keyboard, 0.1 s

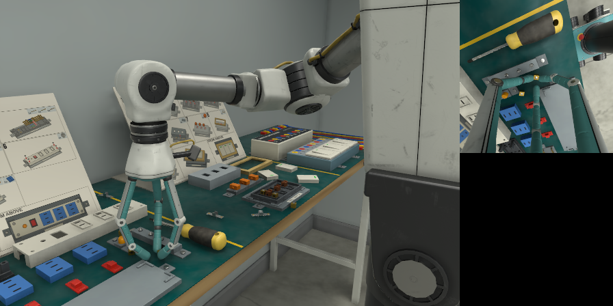R -130 343 575, 0 100 0, 4 0 -100, 15, tips 0 -13 201, 10 6 199, -14 8 200. Base. Camera 359, 0 27 96, 100 -1 0

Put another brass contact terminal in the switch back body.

> d1 r10 w1 x3
